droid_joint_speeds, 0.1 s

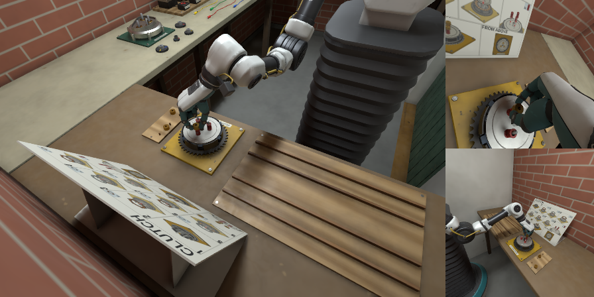R joints 28 9 84 -18 -85 44, 554 -365 89, 0 1 -100, 66 -75 0, 5, tips 17 33 124, 16 62 126, 6 45 64, -10 42 57, -22 41 52. Torso joints 424. Base. Camera 917 -18 558, -53 -38 -76, -52 85 -6

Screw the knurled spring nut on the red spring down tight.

[0.28, -0.13, -0.52, -0.45, -0.38, 0.98, 1.00, 0.000, 0.000, 0.000, 0.005, 0.000, -0.010, 0.000, 0.000, 0.000, 0.000, 0.000, 0.000, -0.007, 0.018, -0.010, 0.000, 0.000, 0.000, 0.00]
